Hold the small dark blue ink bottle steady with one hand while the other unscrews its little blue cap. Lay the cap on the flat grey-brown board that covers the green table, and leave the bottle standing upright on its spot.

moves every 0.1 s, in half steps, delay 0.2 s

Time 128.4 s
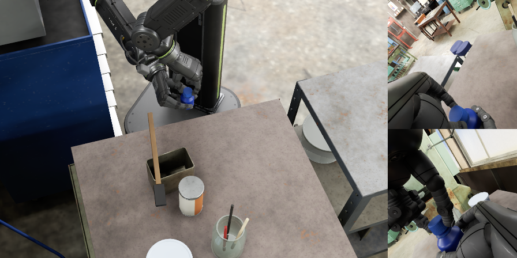C556 R499761447592527471470500405013t514520605i514553605m505539551r491536547l481535542e429730543 L498750447500600500402500522009t513477605i513446606m506464557r492467551l482467546e524651459

Lm500499498r499499498l500499498
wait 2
L502500502500494500500
L502500502500482500500r500499499l500499500
L502500502498470500500
L502500500498462500500
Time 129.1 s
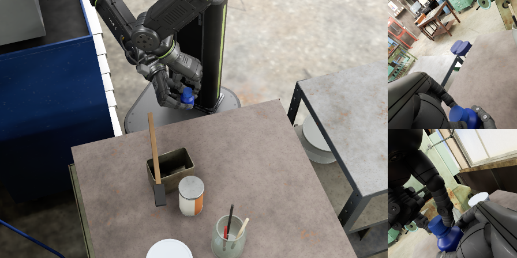C556 R499761447592527471470500405013t514520605i514553605m505539551r491536547l481535542e429730543 L498750447500600500402500522010t513477605i513446606m506462553r491466548l482466543e524651459

L502498502500460500500
L502498502500460502500
L504500502500462502500
L504500502500462500500
L502500502500462500500
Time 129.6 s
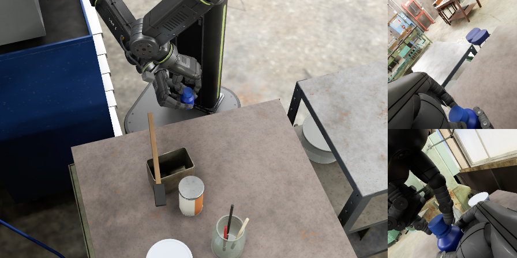C556 R499761447592527471470500405013t514520605i514553605m505539551r491536547l481535542e429730543 L498750447500600500400500496010t512477605i513447606m506462553r491465547l482465543e524654458

L502498502500460500500
L502500502500460500500
L502500500500460500500
L502500500500462500500
L502498502500462500500
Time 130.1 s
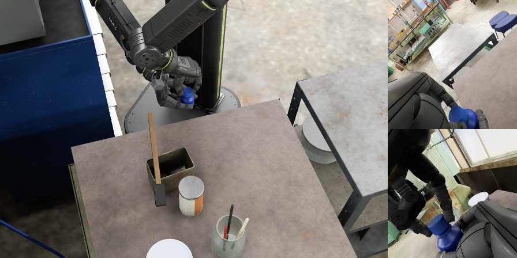C556 R500761447592527471470500405013t514520605i514553605m505539551r491536547l481535542e429730543 L498750448500600500405500467010t512478605i514447606m506462553r491465547l482465543e526656458

L502498502500462502500
L502498502500462502500t504490498i501510497r500499500
L502500500500460500500
L502500500500460500500
L502500502500468500500
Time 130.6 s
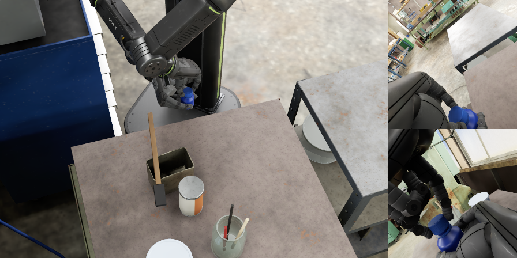C556 R500761447592527471470500405013t514520605i514553605m505539551r491536547l481535542e429730543 L498750447500600500419500442010t512478605i514447606m506462553r491465547l482465543e527657458

hold
L502498502500492500500
hold
hold
hold
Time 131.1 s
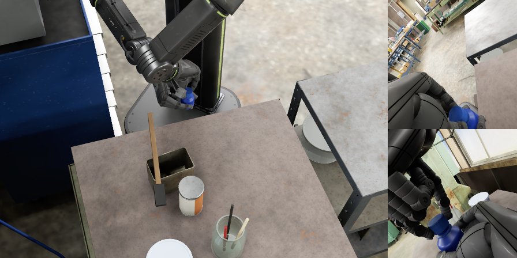C556 R500761447592528471470500405013t514520605i514553605m505539551r491536547l481535542e429730543 L498750447500600500432500427010t513478605i513447606m506462553r492464547l482465543e529658458

L502500502500484502500
L502500502498458502500
L502500502498432500500
L504498500500418500500
L504498500500414500500
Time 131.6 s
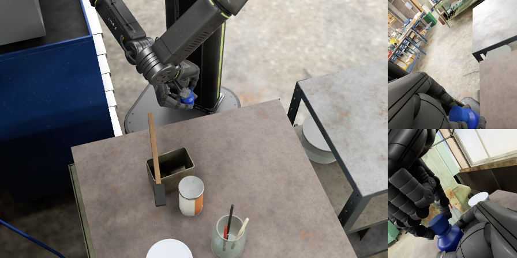C556 R499761447592528471470500405013t514520605i514553605m505539551r491536547l481535542e429730542 L498750448500600500443500418010t513478605i513447606m506462553r492464547l482465543e531659458

L504498502500412500500
L502500502500412500500t502489497i501509497
L502500502500412502500
L502498502500412502500
L504498502500412502500
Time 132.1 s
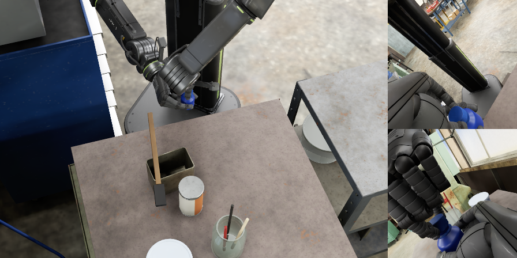C556 R500761447592528471470500405013t514520605i514553605m505539551r491536547l481535542e429730542 L498750448501600500502500400010t513478605i513447606m506462553r492464547l482465543e541661458

L502498502500412500500
L502498502500412500500
L500498502500412500500
L502498502500412502500
L502498502500412502500
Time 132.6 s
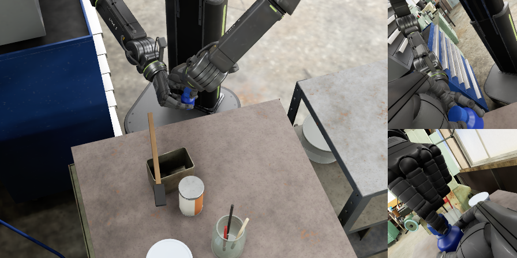C556 R500761447592528471470500405013t514520605i514553605m505539551r491536547l481535542e429730543 L498750448501600500562499422010t513477605i513446606m506462553r492464547l482465543e555660461

L502498502500426502500
L502498504500454502500
hold
hold
L500500502
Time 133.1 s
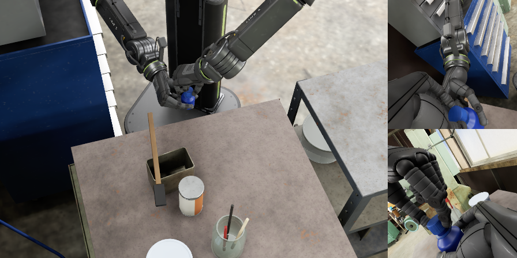C556 R500761447592528471470500405013t514520605i514553605m505539551r491536547l481535542e429730542 L498750448500600500593500462010t513477605i513446606m506462553r492464547l482465543e566658466

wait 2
L502498504
hold
L502496502
Le504504502
L500496502
Le506510502
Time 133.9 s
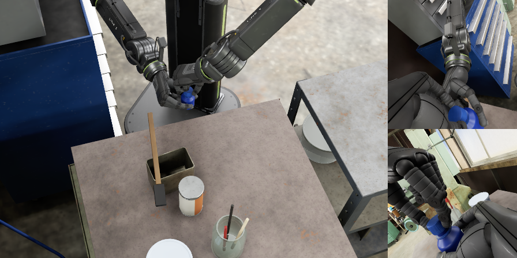C556 R500761447592528471470500405013t513520605i514553605m505539551r491536547l481535542e430730543 L498750448500600500593500463010t513477604i513446606m506462553r492464547l482465543e566658467

L502494502
L502494502
R500498502 L502498502
Lt501491498i501511497
R500500502
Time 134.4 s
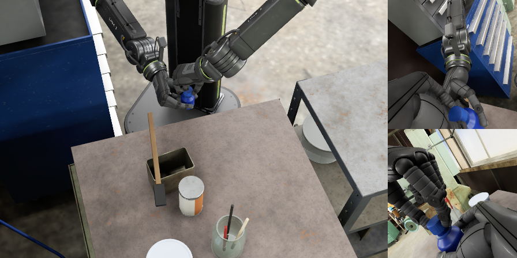C556 R500761447592528471470500405013t514520605i514553605m505539551r491536547l481535542e429730543 L498750448500600500593500463010t513477604i513446606m506462553r492464547l482465543e568660467

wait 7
L502500502
hold
hold
hold
L502500502
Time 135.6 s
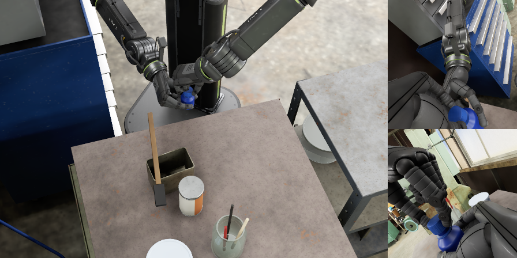C556 R500761447592528471470500405012t513521604i514553605m505539552r491536547l481535542e430730542 L498750448500600500593500463010t512477605i513446606m506462553r492464547l482465543e568660467

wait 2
Lt501491498
Lt501496499i501505499
Lt500501500i500499500
hold
Lt500502500i500499500
Lt500502500i500499500
Lt500503500i500498500
Lt500502500
hold
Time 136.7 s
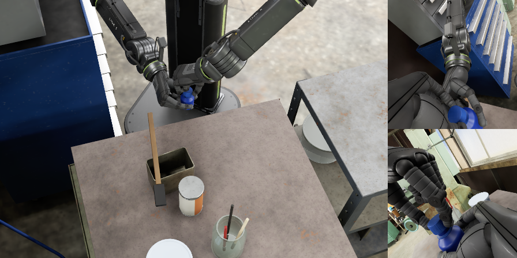C556 R500761447592528471470500405012t513522604i514553605m505539552r491536547l481535542e429730542 L498750448500600500593500463013t512479605i512443606m506462553r492464547l482465543e568660467

Li500499500
Lt501500500m500501504r500501504l500500502
Rt502516496 Lt501499500m500500505r500501503l500502504
Lm499500506r500502506l501503504
Li500501499m499500505r500501504l501502504
Lm500500502r500501504l500500502
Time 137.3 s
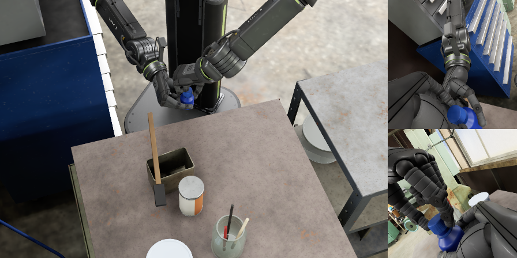C556 R500761447592528471470500405012t513522604i514553605m505539552r491536547l481535542e429730543 L498750448500600500593500463015t512481605i512441606m506463556r492465550l482465545e568660467

Lm500500502l500500502
Lm500500502
L500498502500506500500r500500501
L500500502500528500500l500500501
L500500502500552500500m500500501
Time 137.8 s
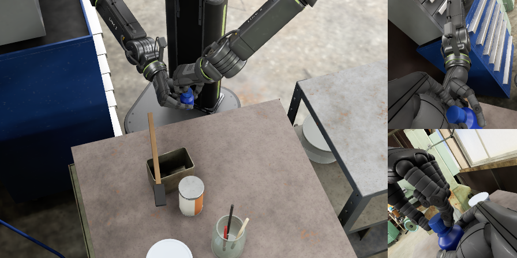C556 R500761447592528471470500405011t514522604i514554605m505539552r491536547l481535542e429730543 L498750448500600500593500463014t513480605i513442605m505463561r492466555l482467549e568660467

L500500502500570500500
Rt499515495 L500498502500576500500
L500498502500578500500
L500498502500578500500
L500500504500578500500
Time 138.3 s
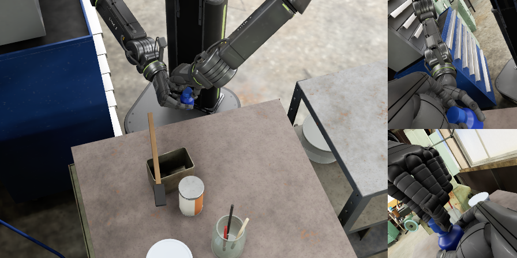C556 R500761446592528471470500405011t514522604i514554605m505538552r491536547l481535542e429730543 L498750447500600500570500428014t513480605i513442605m505464562r492466555l482467550e562662464

L500500504500576500500
L500500502500576500500
L500498502500578500500
L502500502500578498500
L502500502500578498500
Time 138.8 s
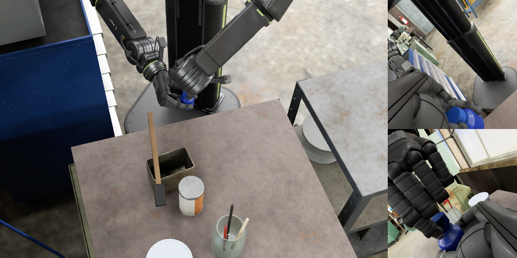C556 R500761447592528471470500405012t514522604i514554605m505539552r491536547l481535542e429730543 L498750448499600500519500402014t513480605i513442605m505464562r492466555l482467550e550664460

L502500502500578498500
L500498502498578500500
L500498502498576500500
L502498502498576500500
L502500502500578498500
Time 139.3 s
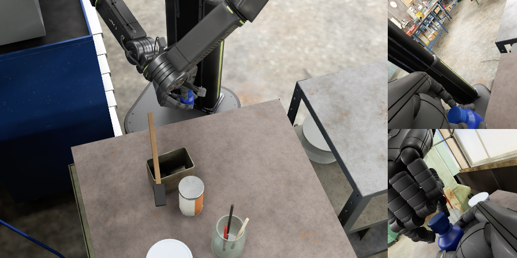C556 R500761447592527471470500405012t514522604i514554605m505539552r491536547l481535542e429730543 L498750448500600501462500407014t513480605i513442605m505464562r492466555l482467550e538663458

L502498502500578498500
L502498502500578498500
L502498502500578500500
L504500502500578500500
L502500502500576500500t499499500
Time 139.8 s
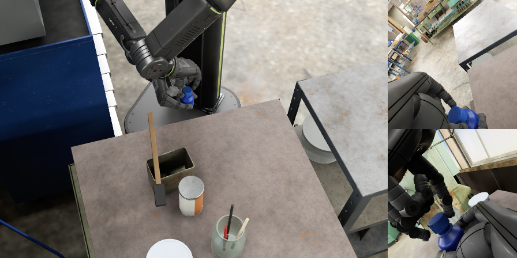C556 R500761447592527471470500405012t514522604i514553605m505539552r491536547l481535542e429730543 L498750448501600500418501443014t513480605i513442605m505464562r492466555l482467550e527657458

L502500502500576500500
L502498502498576500500
L502498502498578500500
L502500502500578500500
L502500502500572500500
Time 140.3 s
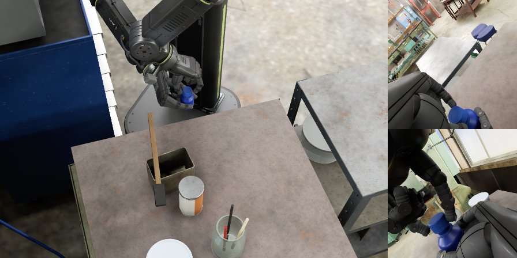C556 R500761447592527471470500405012t514522604i514553605m505539552r491536547l481535542e430730543 L498750447500600500400500497014t513480605i513442605m505464562r492466555l482467550e523653459

L502500502500548500500
L504498502500524500500
hold
L502500502500502500500
hold
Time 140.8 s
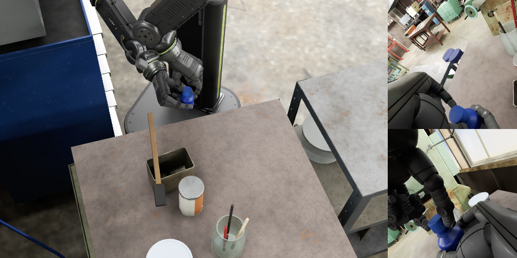C556 R500761447592527471470500405012t514522604i514554605m505539552r491536547l481535542e429730543 L498750447501600500406501535014t512480605i513442605m505464562r492466555l482467550e523649459

L502500502
hold
Rt499515496i501490497
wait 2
Lt500496500i500502501
Lt500494500i500504501
Lt500499500i500505500
Li500507500
Lt500497499i500504499
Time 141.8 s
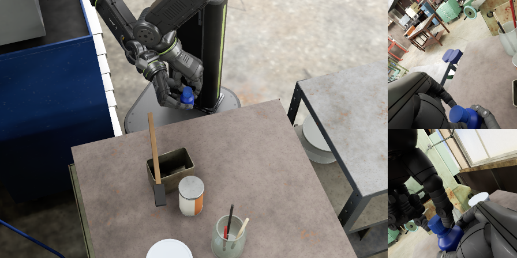C556 R500761447592527471470500405012t514521604i514553605m505539552r491536547l481535542e429730543 L498750447501600500407501536012t512478605i513443606m505464562r492466555l482467550e523649459

Lt501491498i501507498m500500499r500500499l501500499
Lt501487497i502510496m500500497r500500497l501500498
hold
Lm500500497l501500498
Lm500500497r500500498l500500498
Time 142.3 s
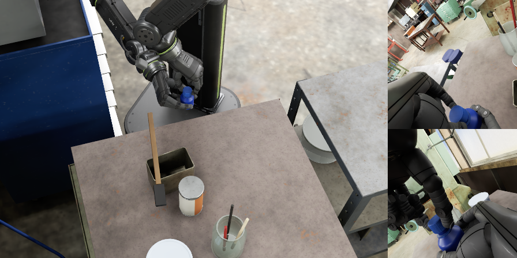C556 R500761447592527471470500405012t514521604i514553605m505539552r491536547l481535542e429730543 L498750447501600500407501536010t512478605i513447605m505463561r492466554l482467549e523649459

Lr500500498
hold
Lm500500497r500500498l500500498
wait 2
Lm500500498r500499498l500499498
hold
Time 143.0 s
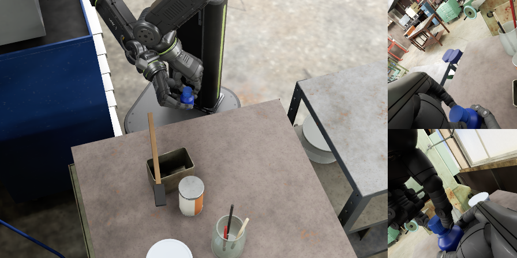C556 R500761447592527471470500405012t514521604i514553605m505539552r491536547l481535542e429730543 L498750447501600500407501536010t512478605i513447605m505463555r492467550l482467545e523649459

hold
L502500502500496500500m500499499r500499499l500499499
L502500502500482500500
L502498502500468500500
L502498500500462500500
L502500500500472500500r499499499
Lt502491498i500507498m500500501r499499500
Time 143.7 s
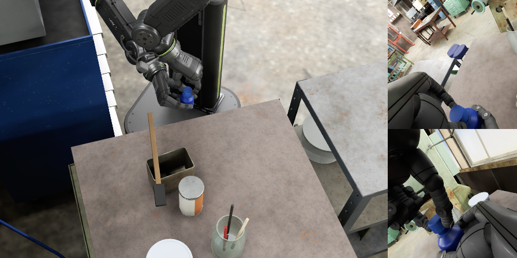C556 R500761447592527471470500405012t514522604i514553605m505539552r491536547l481535542e429730543 L498750448501600500404501528010t512478605i513447605m505462553r492465548l482465543e523650459

Lt503493499i500505499m500500502r500500501l500500501
L502498502m500501503r500500502l501501502
Lr500501502
Lm500500502r500500502l501501502
hold
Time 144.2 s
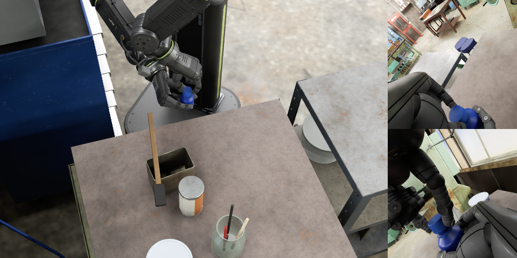C556 R500761447592528471470500405012t514521604i514553605m505539552r491536547l481535542e429730542 L498750448501600500401501516010t511478605i513446605m506463555r492465549l482466544e523651459

hold
hold
L502498502
L502496502
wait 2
L502496500
hold
L502494502
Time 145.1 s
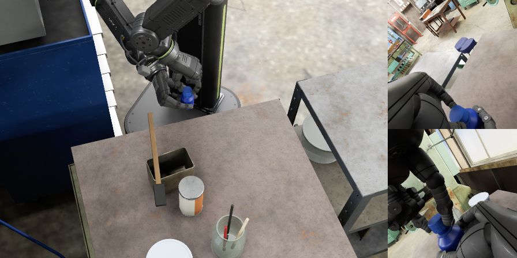C556 R500761447592527471470500405012t514521604i514553605m505539552r491536547l481535542e429730542 L498750448501600500401501516010t511477605i513446605m506463556r492465550l482466546e523651459

R502500502 L502500502t503492498i501507498
Li501508498
R502500502 Lr500500499l500499499
Lm500500499
hold
